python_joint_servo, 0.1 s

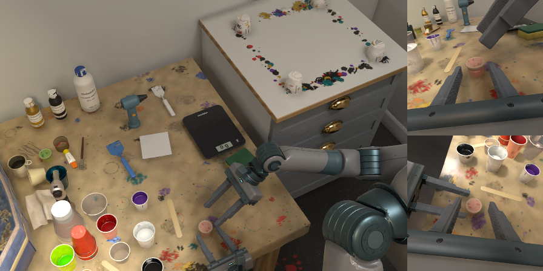R joints 37 -14 -64 84 42 -68 162, 439 380 97, 0 71 -71, 100 0 0, 60. L joints -42 23 10 120 -3 -7 -151, 410 411 31, 96 0 -28, 0 -100 0, 58. Torso joints 733. Camera -186 712 1391, 56 -27 -79, -45 -89 -1
right.servo_j([0.643, -0.238, -1.121, 1.475, 0.738, -1.179, 2.835])
right.gripper.move(0.060)
left.servo_j([-0.725, 0.407, 0.178, 2.093, -0.057, -0.122, -2.642])
left.gripper.move(0.058)
torso.move(0.733)

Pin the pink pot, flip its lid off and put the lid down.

right.servo_j([0.651, -0.240, -1.147, 1.440, 0.747, -1.138, 2.835])
left.servo_j([-0.676, 0.414, 0.156, 2.057, -0.057, -0.134, -2.644])
